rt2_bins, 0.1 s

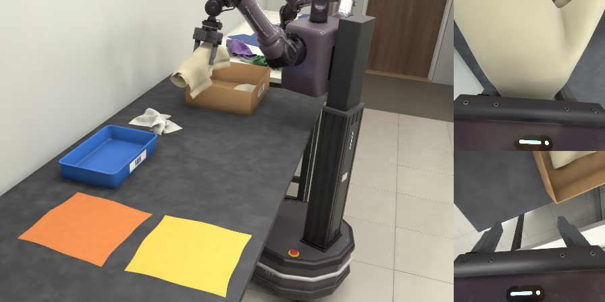R 330 -239 172, 0 0 -100, 100 2 0, 90. L 405 273 244, 0 26 -97, -99 -13 -3, 67. Base. Camera -855 1816 845, 52 -72 -45, -79 -61 6

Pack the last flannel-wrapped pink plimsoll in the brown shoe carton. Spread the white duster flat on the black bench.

0 128 128 128 128 128 128 46 128 128 128 128 128 128 123 127 127 126
